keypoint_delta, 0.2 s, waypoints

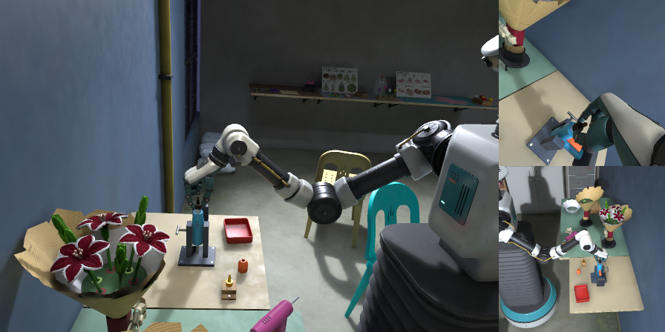R -116 503 870, 0 100 1, -98 0 -22, 5, tips 15 33 124, 16 61 126, 6 43 68, -9 40 59, -21 40 54. Base. Camera 697, 3 39 92, 100 -7 0

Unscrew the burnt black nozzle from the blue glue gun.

R500499501491500506510500489t502515495i502482494m500500497r499501498l500500499 B500500500
